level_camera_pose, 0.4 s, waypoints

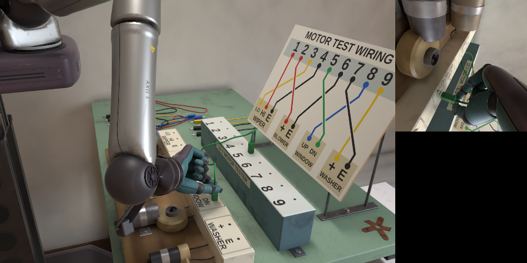R 34 401 590, 83 50 26, -31 2 95, 1, tips 15 35 124, 16 58 125, 7 44 69, -10 40 62, -22 40 55. Base. Camera 489, 0 43 90, 100 0 0
R508600397583550526469502595001t500500500i500500500m500500500r500500500l500500500 B500500500

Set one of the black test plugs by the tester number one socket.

R508599397583550526469503595010t501493500i499506500m499501504r500500504l501499503
